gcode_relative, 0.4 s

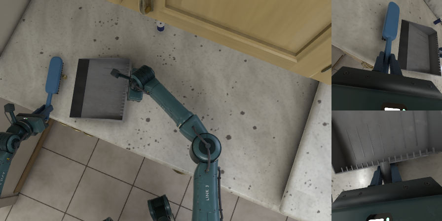R 640 -228 29, 14 26 -96, 88 -47 0, 22. L 693 86 52, 50 -53 -69, -46 -83 30, 18. Camera 323 -230 1149, 17 -8 -98, -39 -92 1

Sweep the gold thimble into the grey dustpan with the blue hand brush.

T1 G91 G1 X0.6 Y-0.1 Z-1.0 A-0.1 B0.2 C0.0 S0.1
T2 G91 G1 X-15.2 Y-28.0 Z0.4 A0.0 B0.0 C0.0 S0.0
